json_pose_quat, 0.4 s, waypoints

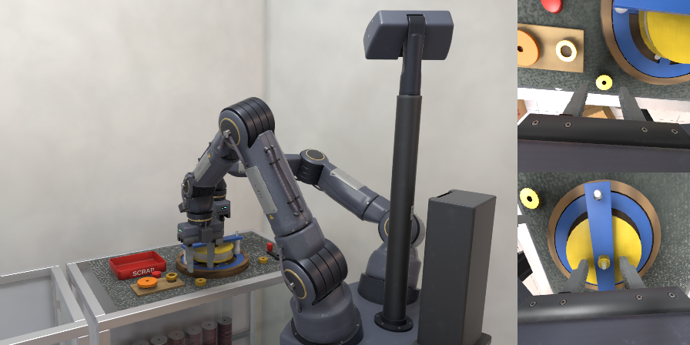R 516 93 84, 0 0 -100, 97 -23 0, 48. L 427 220 57, 0 0 -100, -23 -97 0, 48. Base. Camera -463 923 516, 68 -71 -18, -72 -70 1
{"right": {"position": [0.516, 0.093, 0.084], "rotation": [0.001, 0.784, 0.620, 0.002], "gripper": 0.048}, "left": {"position": [0.427, 0.220, 0.057], "rotation": [0.000, -0.994, 0.114, -0.002], "gripper": 0.048}, "base": [0.000, 0.000, 0.000]}

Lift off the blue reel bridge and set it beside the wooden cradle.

{"right": {"position": [0.517, 0.093, 0.081], "rotation": [0.001, 0.784, 0.620, 0.001], "gripper": 0.008}}
